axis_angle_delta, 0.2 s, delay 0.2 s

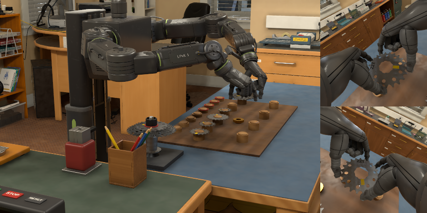R 611 -139 144, 0 35 -94, 100 2 1, 50, tips 12 -3 105, 13 82 105, 5 37 62, -8 34 55, -18 33 50. L 622 -85 145, -12 -31 -94, -93 37 0, 50, tips 12 4 104, 12 -82 105, 5 -36 63, -8 -34 55, -18 -33 50. Base. Camera 1077 -1746 557, -42 87 -26, 90 43 -1

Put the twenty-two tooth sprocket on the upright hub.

right position: -1.0 -2.1 3.3; rotation: -0.04 0.06 -1.00 6.3; gripper: 4.6; thumb: 0.1 0.2 0.0; index: 0.0 -0.4 0.1; middle: 0.0 0.0 -0.2; ring: 0.0 0.0 -0.2; little: 0.0 0.1 -0.2
left position: -0.4 -2.3 3.2; rotation: 0.01 0.01 -1.00 6.5; gripper: 4.6; thumb: 0.3 -0.4 0.1; index: 0.0 0.0 0.0; middle: 0.0 0.0 -0.1; ring: 0.0 0.0 0.0; little: 0.0 -0.1 0.0
base: 0.0 0.0 0.0
